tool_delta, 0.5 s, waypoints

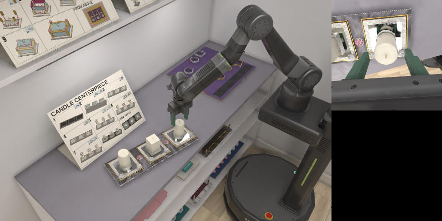R 60 982 982, 0 100 0, 80 0 60, 66. Base. Camera 1107, 0 68 73, 100 1 0

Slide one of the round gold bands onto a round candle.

R527563427 B500500500
